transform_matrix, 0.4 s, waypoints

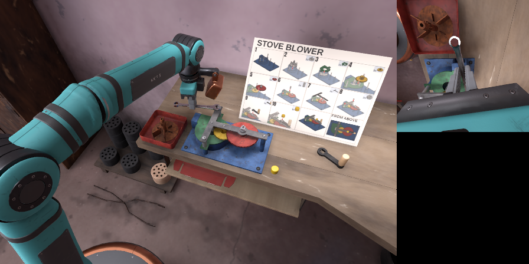R 724 101 905, -2 0 -100, 88 48 -2, 12. Camera 234 -382 1583, 45 44 -77, 62 -78 -7
matrix: -0.475 0.880 -0.018 0.724 0.880 0.475 0.001 0.101 0.010 -0.016 -1.000 0.905; gripper: 0.012

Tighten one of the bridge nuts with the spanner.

matrix: 0.027 1.000 0.000 0.773 1.000 -0.027 -0.002 0.109 -0.002 0.000 -1.000 0.904; gripper: 0.000
